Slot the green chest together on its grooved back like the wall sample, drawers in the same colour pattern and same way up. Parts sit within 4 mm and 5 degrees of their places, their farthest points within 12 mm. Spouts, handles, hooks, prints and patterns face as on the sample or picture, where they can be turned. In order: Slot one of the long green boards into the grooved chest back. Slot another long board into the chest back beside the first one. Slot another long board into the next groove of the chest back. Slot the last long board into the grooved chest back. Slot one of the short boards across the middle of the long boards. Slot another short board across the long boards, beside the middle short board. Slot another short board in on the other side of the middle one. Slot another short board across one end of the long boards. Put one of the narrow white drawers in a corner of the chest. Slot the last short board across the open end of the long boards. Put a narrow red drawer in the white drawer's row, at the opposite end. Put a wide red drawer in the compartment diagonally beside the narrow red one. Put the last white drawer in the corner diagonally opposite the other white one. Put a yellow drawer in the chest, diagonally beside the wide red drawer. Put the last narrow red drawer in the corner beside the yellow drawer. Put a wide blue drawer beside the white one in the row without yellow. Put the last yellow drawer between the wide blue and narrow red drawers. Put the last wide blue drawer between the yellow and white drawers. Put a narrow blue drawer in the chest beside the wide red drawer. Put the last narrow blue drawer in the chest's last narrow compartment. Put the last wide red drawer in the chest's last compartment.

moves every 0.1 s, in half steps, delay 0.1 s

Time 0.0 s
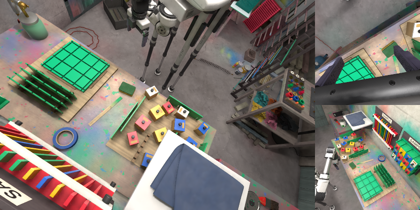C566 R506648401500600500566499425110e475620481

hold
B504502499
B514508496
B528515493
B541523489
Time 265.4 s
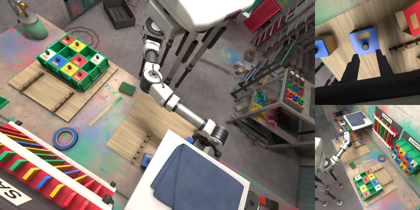C566 R594687273500600500438500422037e524639332

hold
hold
hold
hold
R500508500
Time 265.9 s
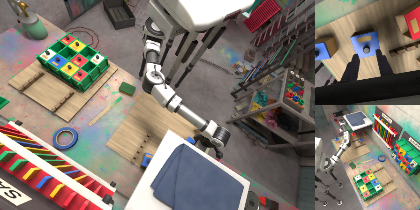C566 R595687272500600500438500421037e527639332

R501518498
R501536498
R502544501
R502540501
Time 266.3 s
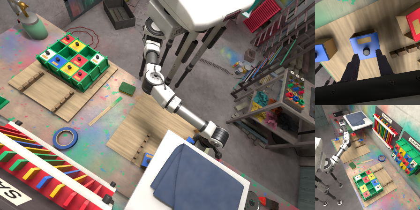C566 R595691272500600500438500421037e527641331

R500526500500498500464
R500514500
R500506500500500500500
R500502500
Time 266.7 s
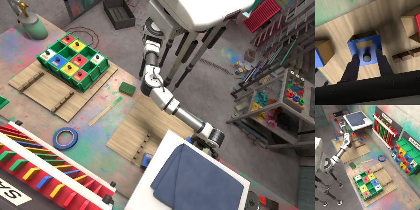C566 R595697272500600500439500421037e526644331

hold
hold
hold
R500488500
R500476500
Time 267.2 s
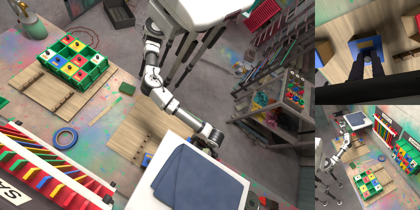C566 R595697272500600500438500421017e526644331

R499462502
R494458506
R478462517500506500500
R460470532500512500500
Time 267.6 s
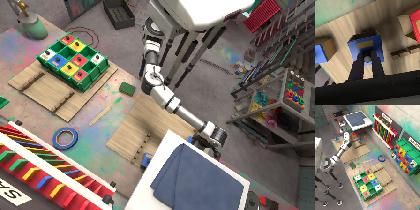C566 R595691272500600500438500421017e526641331

R438474550500516500500
R423472564501520498500
R415470570503522499500
R413470574503524499500
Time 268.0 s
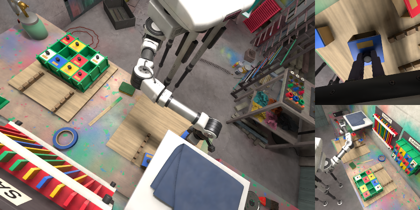C566 R584685281501600499431500428017e511635335

R413470574502524501500
R411470573500524500500e403478559
R411470573502522501500
R410472575503522499500
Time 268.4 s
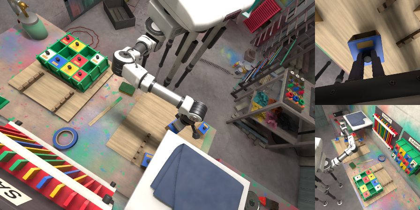C566 R566679296501600499420500440017e491630346

R412472576502524501500
R412472576502524501500e416510569
R413470574502524501500e420520569
R411472573501524498500e424516578
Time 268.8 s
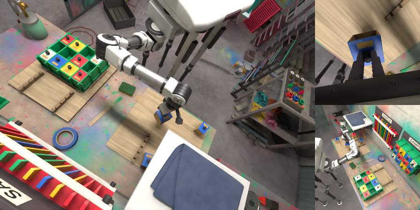C566 R549673310500600499411500454017e473627360

R411472573500524500500
R410472575502522501500
R410474575502524501500
R410476575503524499500e450494617
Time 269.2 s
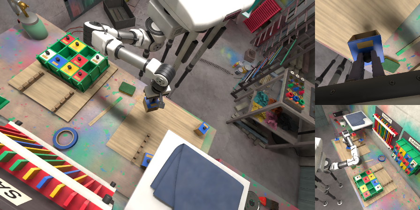C566 R531668325500600499405500468017e459629378

R407480575501524498500
R407484575500524500500
R407490575502524501500
R409494576502524501500
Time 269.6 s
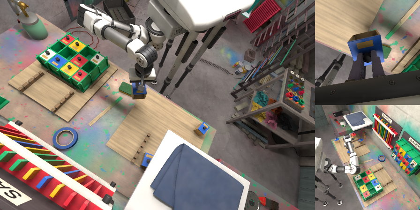C566 R513664339501600499401500484017e450629401

R409496576503524499500e489514630
R407498575500524500500e507496646
R407498575500524500500e520494644
R409498576500524500500e532492639
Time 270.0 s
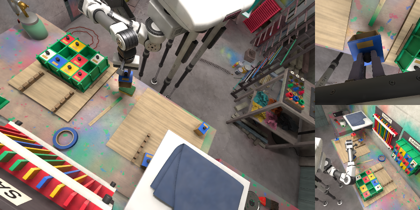C566 R494663354500600499400500501017e447632427

R408500578502524501500e537500626
R408500578502524501500e550492620
R409500576500524500500e548504605
R407498575500524500500e554496594
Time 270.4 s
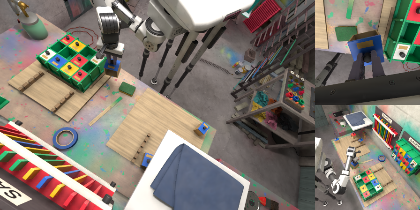C566 R476663369500600499402500518017e455632453

R409500576502524501500e554496583
R409502576502524501500e547504570
R410504575502524501500e548498561
R410508575499524502500e549494552
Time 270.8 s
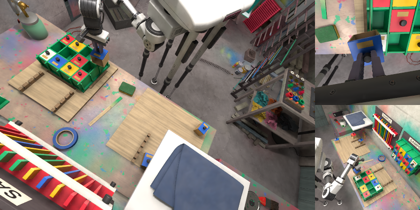C566 R458663384500600499406501534017e465632471

R418514568501522503500e538498541
R432522557501518503500e522514529
R456528535500510500500
R478528517500506500500
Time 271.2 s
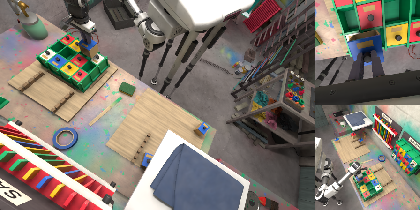C566 R441666397500600499412500547017e472632479

R492516505
hold
hold
R501500498
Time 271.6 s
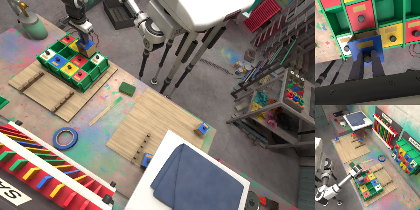C566 R438670400499600499413500550017e473635481

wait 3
R500508500
R500516500502500501500
R499518502
R500512500
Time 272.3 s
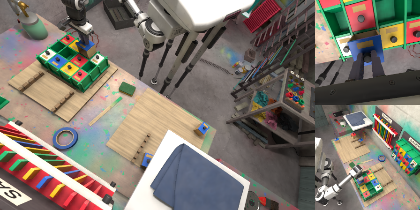C566 R438672400499600500413499550017e472635481

R500510500
R500512500
hold
hold
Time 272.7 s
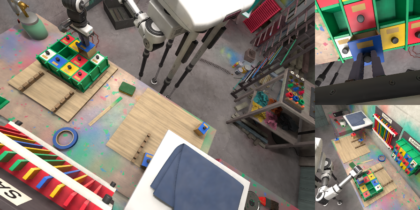C566 R438674400499600500413499550017e472636481

hold
R500508500
R500520500
R500538500
R500550500
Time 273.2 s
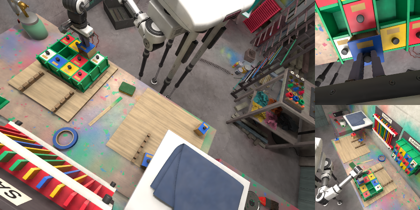C566 R438676400499600500413499550017e472637481

R502558501
R500556500
R500544500
R500530500
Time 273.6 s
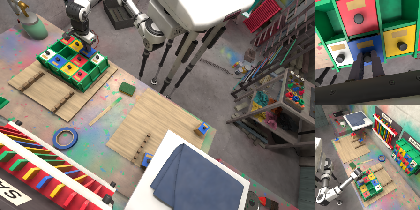C566 R438686400499600500413499550017e472642483

R500514500
hold
hold
R500502500500500500514
hold
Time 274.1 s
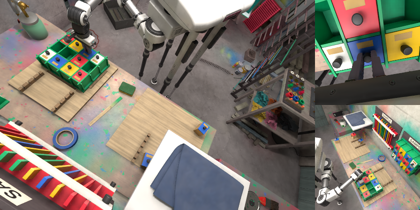C566 R438690400499600500413500550017e471644483

hold
hold
R500500500
hold
hold
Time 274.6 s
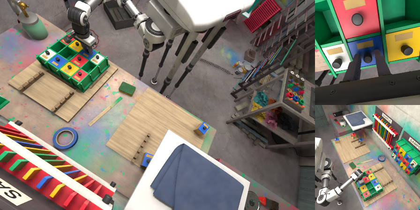C566 R438690399499600500413500550031e471644483

hold
hold
R500488500
R503474499
R510462494500498500500
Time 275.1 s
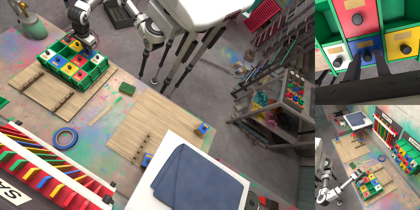C566 R438688400499600500413500550031e472644483

R521460487500494500500
R549470471500488500500
R576482454500484500505
R596494443500480500500
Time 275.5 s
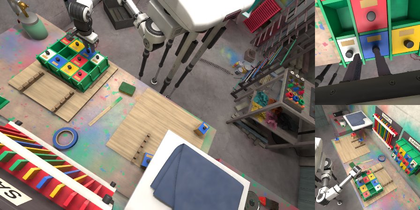C566 R445682396499600500411499545031e472640482

R602500437500478500500
R605504436500478500500
R606504437498478499500
R606504437499478497500
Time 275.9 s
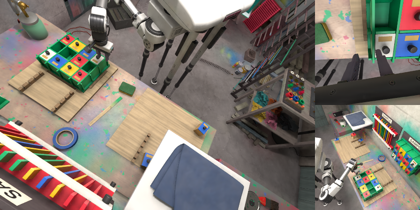C566 R465682384498600500405498532036e467635475

R606502437499478497500
R606504435499478497500e449482405
R607504436498478499500e442494389
R607504436498478499500e440504370
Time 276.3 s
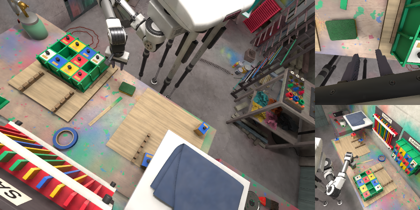C566 R487682372499600500401499517036e459630460

R607504436498478499500e451498358
R607504436498478499500e462502343
R606504437500478500500e475504332
R606504437501478498500e488514323
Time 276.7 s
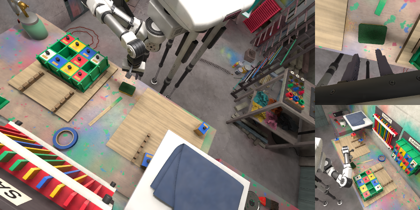C566 R508683360499600499400499502036e449629432

R606504437499478497500e510502332
R607504436498476499500e527502335
R606504437498478499500e542506341
R606504437498478499500e557502352
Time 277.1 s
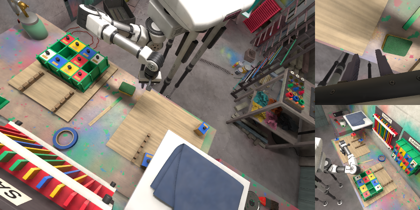C566 R529684348499600500401499486036e450630398

R606504437498478499500e565508362
R606504437498476499500e574520367
R606504437501478498500e581520378
R604504438500478500500e589504397
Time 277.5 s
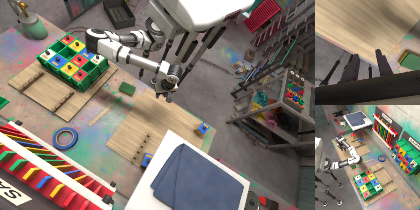C566 R550685336500600500404500471036e463632369

R605502439498478499500
R606502437498478499500
R606502437498478499500
R605504436498478499500
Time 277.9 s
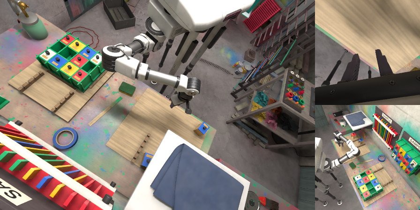C566 R572685324500600500410500457036e482632350

R604502438498478499500
R604502438498478499500
R605502436498476499500
R605504436499476497500
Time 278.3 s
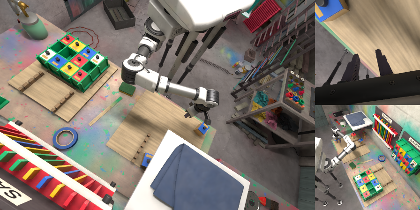C566 R593686312500600500417500444036e503633338

R604504438499478497500
R594504442500480500500
R583502449500482500500
R560500461498486499500
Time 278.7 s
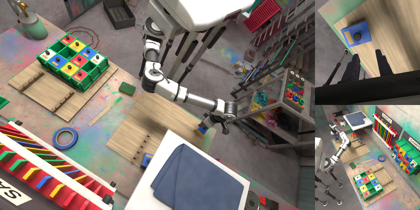C566 R613687300500600501427501432036e526637333

R536500475498492499500
R515500486
hold
hold
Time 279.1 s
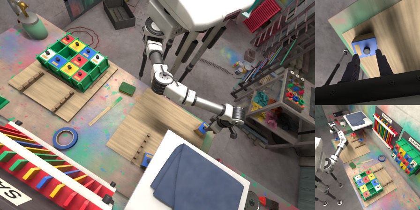C566 R620687296500600501430501428036e537638332

hold
hold
hold
R499508502
R499518502
